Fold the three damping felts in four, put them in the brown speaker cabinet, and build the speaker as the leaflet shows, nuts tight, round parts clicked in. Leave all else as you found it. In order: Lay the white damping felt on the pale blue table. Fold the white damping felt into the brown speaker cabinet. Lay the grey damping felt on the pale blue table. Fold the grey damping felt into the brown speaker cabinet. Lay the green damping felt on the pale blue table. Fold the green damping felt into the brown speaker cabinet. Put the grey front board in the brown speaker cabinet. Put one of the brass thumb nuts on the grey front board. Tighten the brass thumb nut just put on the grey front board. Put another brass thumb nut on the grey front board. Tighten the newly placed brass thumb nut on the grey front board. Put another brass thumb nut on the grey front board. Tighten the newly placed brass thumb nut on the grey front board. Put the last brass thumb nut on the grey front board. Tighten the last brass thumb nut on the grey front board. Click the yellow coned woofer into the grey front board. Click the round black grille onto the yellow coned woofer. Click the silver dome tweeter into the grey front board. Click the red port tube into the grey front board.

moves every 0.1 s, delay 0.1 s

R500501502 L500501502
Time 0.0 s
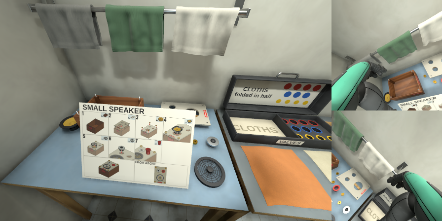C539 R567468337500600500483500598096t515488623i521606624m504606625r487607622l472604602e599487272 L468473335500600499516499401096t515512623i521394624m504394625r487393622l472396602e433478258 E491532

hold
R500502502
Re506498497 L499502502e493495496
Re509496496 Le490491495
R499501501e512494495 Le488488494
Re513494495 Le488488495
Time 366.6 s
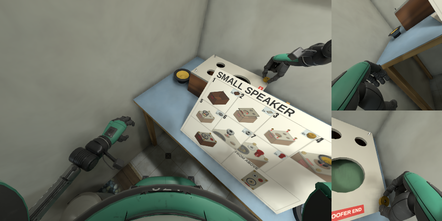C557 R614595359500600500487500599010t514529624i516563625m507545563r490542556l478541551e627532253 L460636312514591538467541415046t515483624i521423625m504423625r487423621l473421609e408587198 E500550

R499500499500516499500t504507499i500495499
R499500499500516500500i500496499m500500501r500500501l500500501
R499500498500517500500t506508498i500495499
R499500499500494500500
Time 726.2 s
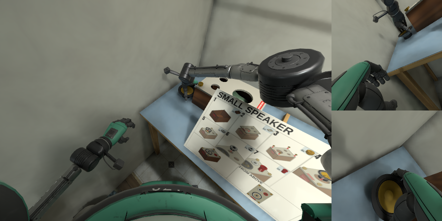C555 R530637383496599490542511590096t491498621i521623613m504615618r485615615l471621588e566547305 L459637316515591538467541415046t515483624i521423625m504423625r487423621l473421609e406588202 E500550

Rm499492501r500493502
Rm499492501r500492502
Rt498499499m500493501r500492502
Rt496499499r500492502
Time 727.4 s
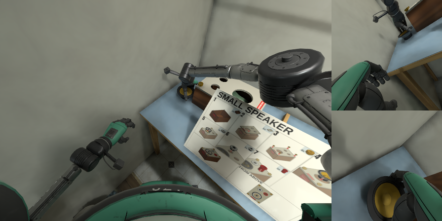C555 R530637383496599490542511590096t489493619i523612619m503601621r487597620l471621588e566547305 L459637316515591538467541415046t515483624i521423625m504423625r487423621l473421609e406588202 E500550

Rt501504501i499493502r500496500
hold
hold
Ri500493502r500497500
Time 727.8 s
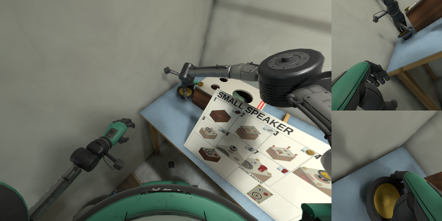C555 R530637383496599490542511590096t489491618i522607621m503601621r487594620l471621588e566547305 L459637316515591538467541415046t515483624i521423625m504423625r487423621l473421609e406588202 E500550

Rr500496500
Rt501506502r501496500
Rt501507502i499495501r501496500
Rr501496500
Rt497491496i501507498m501503501r500505500
Rt501490497r500507499
Rt504491498i500507498r499507499
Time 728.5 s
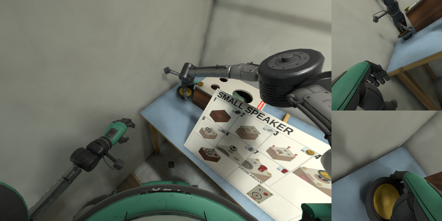C555 R530637383496599490542511590096t488486616i523608620m504603622r488595620l471621588e566547305 L459637316515591538467541415046t515483624i521423625m504423625r487423621l473421609e406588202 E500550

Rt507499502i499499501m500503501r499507499
Rt506505504r500504500
Rt504506504i499497502m500503501
Rt502505503i499497502m500503501r500501501
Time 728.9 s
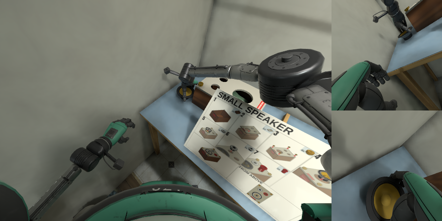C555 R530637383496599490542511590096t495484618i523609620m504606623r487603619l471621588e566547305 L459637316515591538467541415046t515483624i521423625m504423625r487423621l473421609e406588202 E500550

Rm500503500r500501501
Rt501505502i499497502m500503500r500502500
Rt500506502m500503500r500503500
Rt501507502m500503500
Rt501509503i499497502m500503500r500502500
Rt501510503m500503500r500502500
Rt502512504i499497502
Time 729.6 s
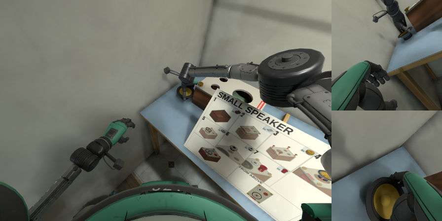C555 R530637383496599490542511590096t496488620i522611621m504613624r487607619l471621588e566547305 L459637316515591538467541415046t515483624i521423625m504423625r487423621l473421609e406588203 E500550

Rt500501500i501503499m500503500r500505500
R498502499501500500500i501502499r500505500
R497502498502500500500r499505499
R494502495503500499500t500501501i500498501r499504499
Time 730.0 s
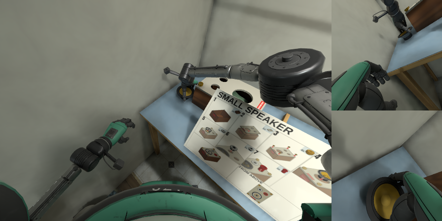C555 R530637383496600491542510590096t496487619i523617619m504617624r487612619l471621588e566547305 L459637316515591538467541415046t515483624i521423625m504423625r487423621l473421609e406588202 E500550

R491503494504500499500i500499500
R491503494504500499500t501500501i499500500r500501500
R493503495503500499500
R495502497
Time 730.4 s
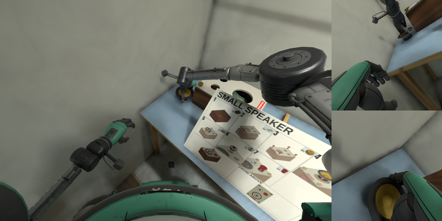C555 R528637382498600496542505591096t495485618i522618619m504617624r486616618l471621588e566546305 L459637316515591538467541415046t515483624i521423625m504423625r487423621l473421609e406588202 E500550

hold
Ri500493503
Rt501501501i501492504
Rt501500500
Ri500501500
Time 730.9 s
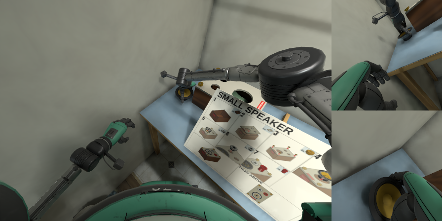C555 R527637381498600497542504591096t495486619i522616620m504617624r486615619l471621588e566546305 L459637316515591538467541415046t515483624i521423625m504423625r487423621l473421609e406588202 E500550

R499501499t500501500i499504498
Rt500500499i499505497m500502499r500502499l500501499
Rt500499499i499505497m500503498r500503498l499502498
Rt500497499m500503498r500503498l499503497
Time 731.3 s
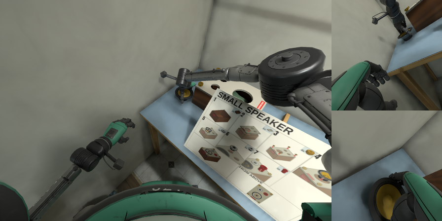C555 R527638381498600497542504591096t495485618i522619618m504617624r486616618l471621588e566546305 L459637316515591538467541415046t515483624i521423625m504423625r487423621l473421609e406588202 E500550

Rt502495498i500505496m500504496r500504497l499504495
Rt508492497i500501498m500505494r501506494l499503496
Rt512487494i500508492m500506493r501511491
Rt512485490i500511489m500507492r501511489
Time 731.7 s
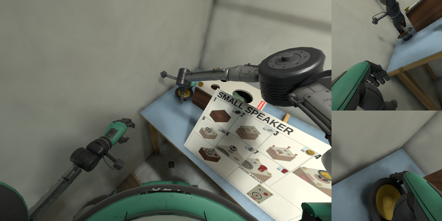C555 R527638381498600497542504591096t499480616i521620618m504622619r487621614l469625584e566546305 L459637316515591538467541415046t515483624i521423625m504423625r487423621l473421609e406588202 E500550

Rt510492495i500500498m500495501r500498501l500501499
R498501499t507500501i500498500m500498499r500497502
R497501498t504503503i500498501m500500499
R495501496t502502502m500503498
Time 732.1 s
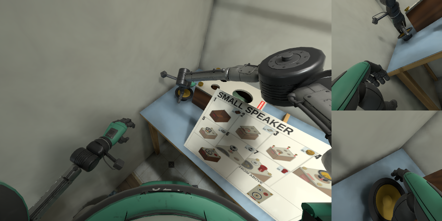C555 R527638381498600497542504591096t513467609i521624612m504622615r487625610l469625584e566546305 L459637316515591538467541415046t515483624i521423625m504423625r487423621l473421609e406588202 E500550

R494501495
R494501495499500500500t501500500
R496501496i500499501
hold
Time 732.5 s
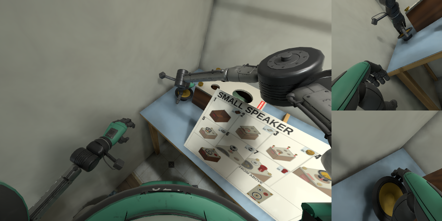C555 R525638380498600496542504591096t515469612i521625611m504625613r487626610l469625583e565546305 L459637316515591538467541415046t515483624i521423625m504423625r487423621l473421609e406588202 E500550

R498500499
Rl500499501
Rl501498502
Rt494501502l501498503
Rt488510506
Rt488519509
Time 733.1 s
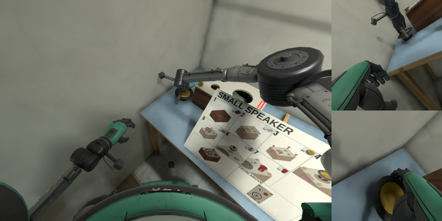C555 R525638379498600496542505591096t514469612i521624612m504625613r487626610l470623585e565546305 L459637316515591538467541415046t515483624i521423625m504423625r487423621l473421609e406588202 E500550

Rt488519507
Rt495522506
Rt501534506
Rt504537504
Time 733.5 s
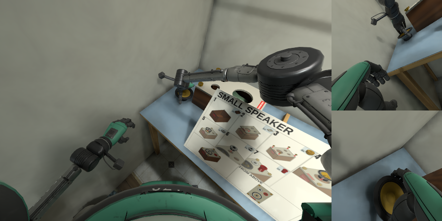C555 R525638379498600496542505591096t499491621i521624612m504625613r487626610l470623586e565546305 L459637316515591538467541415046t515483624i521423625m504423625r487423621l473421609e406588202 E500550

Rt503536502
Rt505533500m500499500r500499500
Rt505528500i498493504m500496502r501496502
Rm500494502
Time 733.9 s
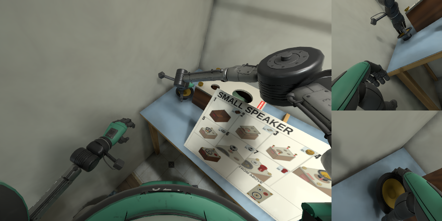C555 R525637379498600495542505591096t499512625i522630608m504629612r487628608l470623586e565546305 L459637316515591538467541415046t515483624i521423625m504423625r487423621l473421609e406588203 E500550

Ri498491506
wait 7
R500502500
R500501500
R500499501
R500496501
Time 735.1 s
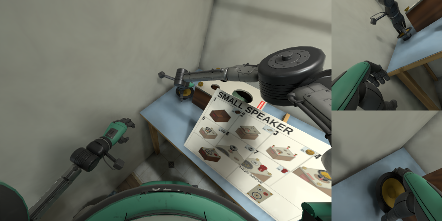C555 R525637379498600495542505591096t500513625i522630608m504629611r487628608l470623586e566546305 L459637316515591538467541415046t515483624i521423625m504423625r487423621l473421609e406588203 E500550

R500494500
R499492499
R498492499
R499492499
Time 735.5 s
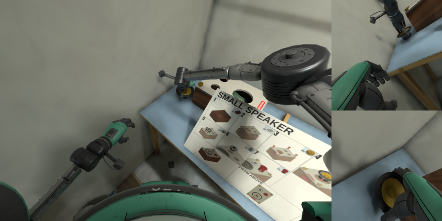C555 R525636379498600495542505591096t501513625i522631608m504629611r487628608l470623586e567545305 L459637316515591538467541415046t515483624i521423625m504423625r487423621l473421609e406588202 E500550

R499493499
R499495500
R499497500
hold
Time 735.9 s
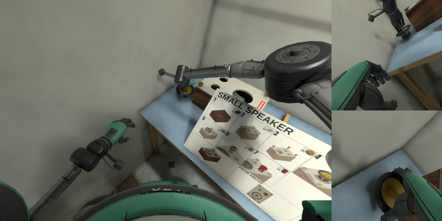C555 R525633379498600495542505591096t501513625i522631608m504629611r487628608l470623586e567543305 L459637316515591538467541415046t515483624i521423625m504423625r487423621l473421609e406588202 E500550

hold
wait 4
R499496499
R499493499
R498488500e506489500
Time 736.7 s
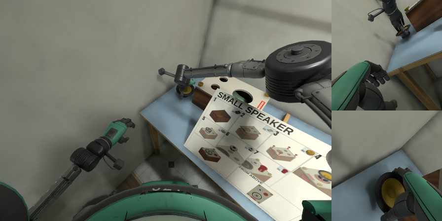C555 R525632379498600495542505591096t501513625i522631608m504629611r487628608l470623586e567543305 L459637316515591538467541415046t515483624i521423625m504423625r487423621l473421609e406588202 E500550

R498484499e506486501
R498480500
R499477500
R498475500
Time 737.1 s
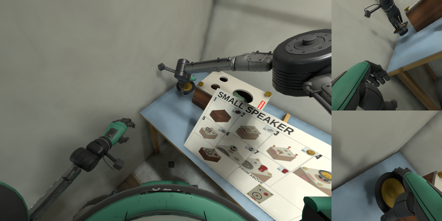C555 R525626379498600496542505591096t501513625i522631608m504629611r487628608l470623586e569539305 L459637316515591538467541415046t515483624i521423625m504423625r487423621l473421609e406588202 E500550

R498476499
R498476500
R498476500
R498475500
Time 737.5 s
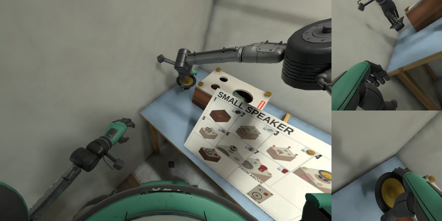C555 R524616380498600496542505591096t501513625i522631608m504629611r487628608l470623586e571534305 L459637316515591538467541415046t515483624i521423625m504423625r487423621l473421609e406588202 E500550

R499476499e508485498
R499474500500499499500e508484497
R500475499e510485496
R499474500e509486496
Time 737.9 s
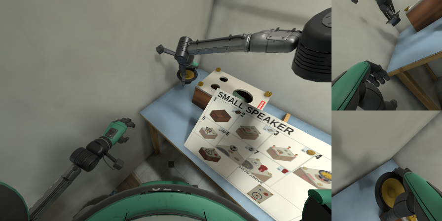C555 R524606380498600495541505591096t501513625i522631608m504629611r487628608l470623586e572529304 L459637316515591538467541415046t515483624i521423625m504423625r487423621l473421609e406588202 E500550

R501475499501499499500
R502475499501498500500
R506479497500497500500
R511483496
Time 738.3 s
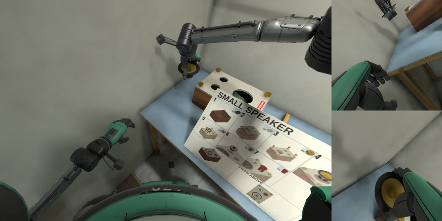C555 R525598380498600496540504592096t501513625i522631608m504629611r487628608l470623586e575524303 L459637316515591538467541415046t515483624i521423625m504423625r487423621l473421609e406588202 E500550

R516488494500497499500
R521493492500497499500
R524496491500496500500e530494487
R526497491500496500500e532496485
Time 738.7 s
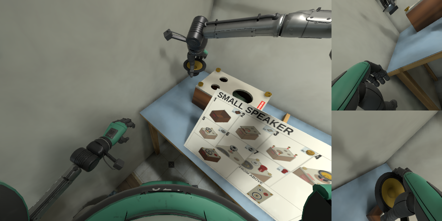C555 R533592378499600495535505593096t501513625i522631608m504629611r487628608l470623586e582521300 L459637316515591538467541415046t515483624i521423625m504423625r487423621l473421609e406588202 E500550

R526498490500496500500e530498484
R527498490500496499500e530499483
R526498491500496499500e528498482
R526498490500496500500e528500481
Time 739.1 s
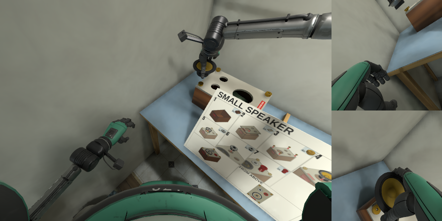C555 R544592374499600495530505595096t501513625i522631608m504629611r487628608l470623586e593520295 L459637316515591538467541415046t515483624i521423625m504423625r487423621l473421609e406588202 E500550

R526498489500497500500e527500480
R526498488501497500500e526500479
R524499487501496499500
R523499485500496499500
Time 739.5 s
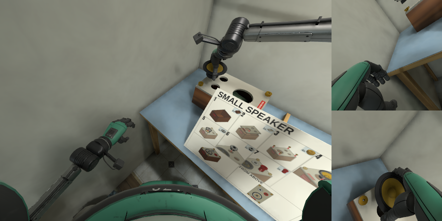C555 R556591370499600496525505597096t502513625i522631608m504629611r487628608l470623586e603519288 L459636316515591538467541415046t515483624i521423625m504423625r487423621l473421609e406588202 E500550

R522499483500497500500
R522500482500497500500
R522501482500496500500
R522500482500496499500
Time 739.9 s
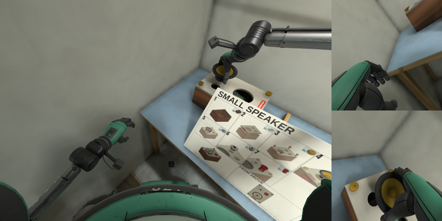C555 R566591364499600495520505598096t502513625i522631608m504629611r487628608l470623586e612520279 L459636316515591538467541415046t515483624i521423625m504423625r487423621l473421609e406588202 E500550

R522501482500497499500
R522500482500497500500
R522501482500497500500
R522501482500497500500
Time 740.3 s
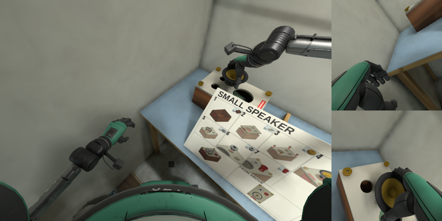C555 R575592357499600495515505599096t502513625i522631608m504629611r487628608l470623586e620523269 L459636316515591538467541415046t515483624i521423625m504423625r487423621l473421609e406588202 E500550

R522501482500496499500
R522500482500496499500
R520501483500497500500
R517503485500498500500
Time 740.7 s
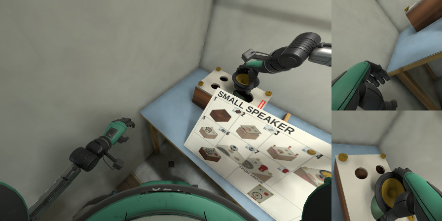C555 R585593350500600495510505599096t501513625i522631608m504629611r487628608l470623586e626528258 L459636316515591538467541415046t515483624i521423625m504423625r487423621l473421609e406588202 E500550

R514505488500498500500
R509507492
R505508495500499499500
R501507497501499499500
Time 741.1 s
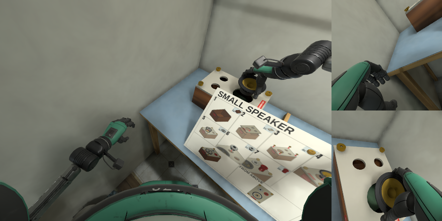C555 R591595346500600495507505600096t502513625i522631608m504629611r487628608l470623586e628531251 L459636316515591538467541415046t515483624i521423625m504423625r487423621l473421609e406588202 E500550

R499505498
hold
hold
hold
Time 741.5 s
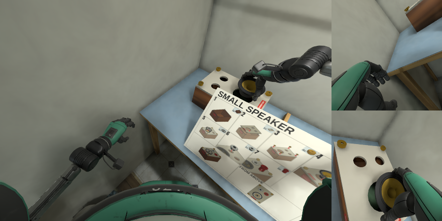C555 R591598346500600495507505600096t502513625i522631608m504629611r487628608l470623586e628532250 L459636316514591538467541415046t515483624i521423625m504423625r487423621l473421609e406588202 E500550

R498500500500500500500
R498502501499500500500
R498504501498500500500
R498505502497500500500
R498507502498500500500
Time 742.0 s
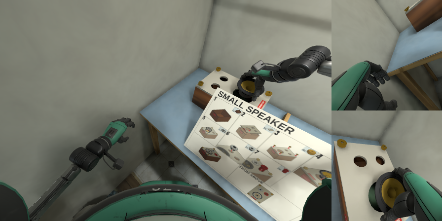C555 R591599347500600493507507600096t502513625i522631608m504629611r487628608l470623586e628531251 L459636316514591538467541415046t515483624i521423625m504423625r487423621l473421609e406588202 E500550

R498508501498500500500
R498508500
R498508500
R499508499
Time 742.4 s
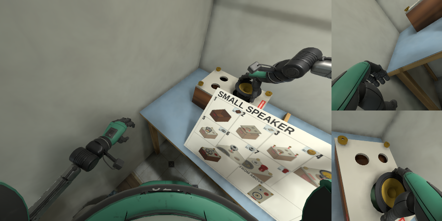C555 R591602347499599489506511599096t502513625i522631608m504629611r487628608l470623586e627531255 L459636316514591538467541415046t515483624i521423625m504423625r487423621l473421609e406588202 E500550

R499507498
R498505498
R498503499
hold
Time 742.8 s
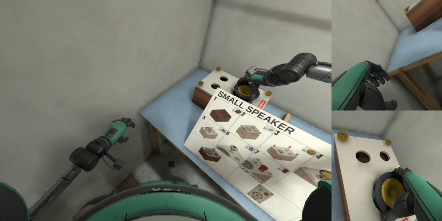C555 R591606347499599490506510599096t502513625i522631608m504629611r487628608l470623586e627531255 L459636316515591538467541415046t515483624i521423625m504423625r487423621l473421609e406588202 E500550

hold
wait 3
R498500499
R498502498
R499503498
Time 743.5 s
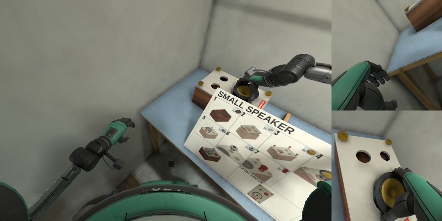C555 R591607348499599490506510599096t502513625i522631608m504629611r487628608l470623586e627531256 L459636316514591538467541415046t515483624i521423625m504423625r487423621l473421609e406588202 E500550

R499502498
R499502499
R498502499
R498502499
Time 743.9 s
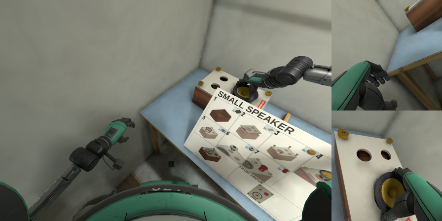C555 R591608347499599490506510599096t502513625i522631608m504629611r487628608l470623586e627532256 L459636316514591538467541415046t515483624i521423625m504423625r487423621l473421609e406588202 E500550

R498502498
R499502498
R499499499
hold
hold
